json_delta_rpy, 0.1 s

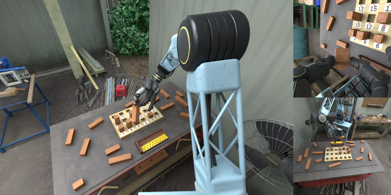R 608 241 276, -36 60 -71, 43 -57 -70, 25, tips 0 -25 175, 30 98 175, 0 23 177, -30 95 176. Base. Camera 24 202 823, 76 -1 -65, -2 -100 0

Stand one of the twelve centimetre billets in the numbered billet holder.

{"arm": {"position": {"x": 8.6, "y": 10.6, "z": -0.5}, "rotation": {"roll": 3.4, "pitch": -6.5, "yaw": 7.2}, "grip": 0.07}}
